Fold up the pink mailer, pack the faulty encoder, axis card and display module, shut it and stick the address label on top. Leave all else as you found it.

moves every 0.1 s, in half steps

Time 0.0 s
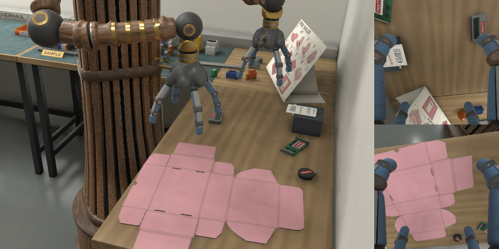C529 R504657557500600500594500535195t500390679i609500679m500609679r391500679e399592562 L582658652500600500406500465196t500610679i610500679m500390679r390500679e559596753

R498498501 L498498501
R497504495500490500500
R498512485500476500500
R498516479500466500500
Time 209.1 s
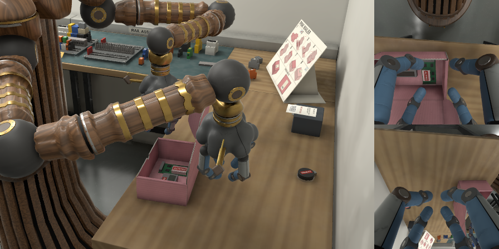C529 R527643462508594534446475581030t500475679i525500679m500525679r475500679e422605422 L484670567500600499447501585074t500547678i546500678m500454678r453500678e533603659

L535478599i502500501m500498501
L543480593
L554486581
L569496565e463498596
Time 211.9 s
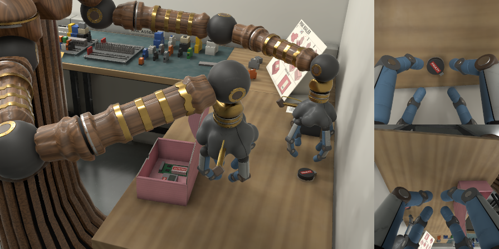C529 R527643462508594534447475581030t500475679i525500679m500525679r475500679e422606422 L602683548498600500460499591076t500547679i548500679m500453679r453500678e533608626

hold
L498502499499498498500i498500499m500501499
L501518498499486498500i499500500e496508486
L502534499499472498500m500501500e494516484
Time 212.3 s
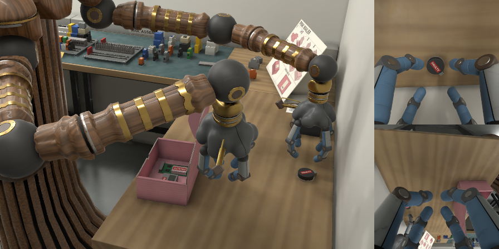C529 R527643462508594534446475581030t500475679i525500679m500525679r475500679e422606422 L603685548500600500455500590075t500547679i547500679m500453678r453500678e533608627

L502540499499466498500t500497499i495500499m500505499r504500499e496520478
L502542499499466498500t500498500i499500500m500501500r501500500
L502544499499468496500t500498499i496500499m500503499r503500499
L502544499497474495500t500500501i501500501m500498501r499500501
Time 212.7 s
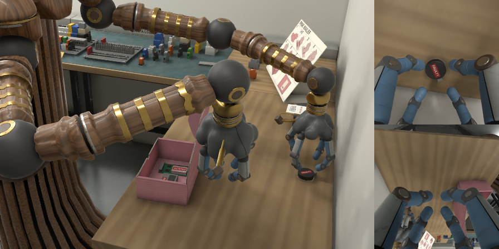C529 R527643462508594534447475581030t500475679i525500679m500525679r475500679e422606422 L604694547502600499434502575070t500545678i545500678m500456678r455500678e532613625

L499546502499486498500
L499544504t500499501i498500501m500501501r501500501
L498530501t500495500i495500500m500505500r504500500
L496514501498500499500t500494500i494500500r505500500
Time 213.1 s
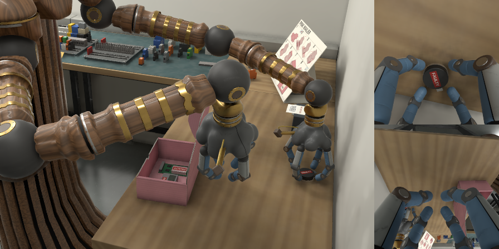C529 R527643462508594534447475581030t500475679i525500679m500525679r475500679e422606422 L604704547503600499430502571069t500544679i543500679m500456679r455500679e531618623

L498504501t500494500i494500500m500505500r505500500
Lt500495500i494500500m500505500r505500500
L497498503500500500500t500495500i494500500m500505500r505500500
Lt500495500i494500500m500505500r505500500
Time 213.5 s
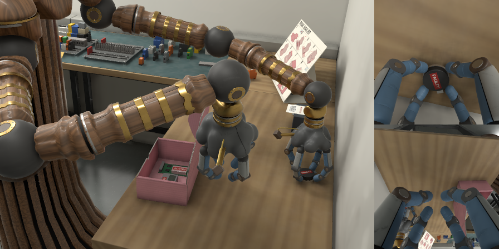C529 R527643462508594534446475581030t500475679i525500679m500525679r475500679e422606422 L604705547503600499429503571055t500537679i536500679m500462679r461500679e531619624

Lt500495500i494500500m500505500r505500500
Lt500495500i499500499m500505500r505500500
Lt500499500i497500499m500502500r501500500
Lt500496498i493500497m500506497r506500498
Lt500493496i487500495m500511495r510500495
Lt500491495i486500494m500513494r512500494
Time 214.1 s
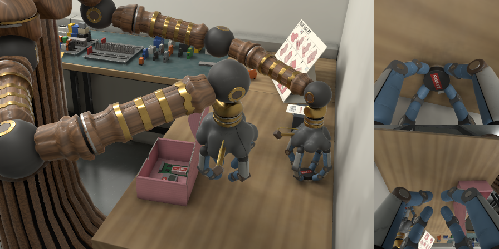C529 R527643462508594534447475581030t500475679i525500679m500525679r475500679e422606422 L604705547503600499429503571049t500533679i533500679m500465679r465500679e531619624

hold
Lt500492497
hold
hold
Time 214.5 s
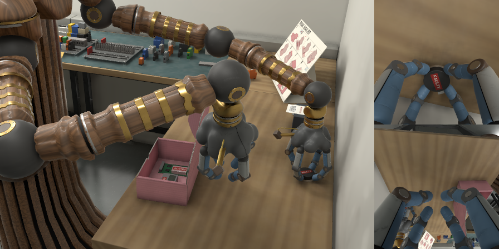C529 R527643462508594534447475581030t500475679i525500679m500525679r475500679e422606422 L604705547503600499429503571048t500533679i532500679m500466679r465501678e531619624

hold
L497496503
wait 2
L497474503
L495450505
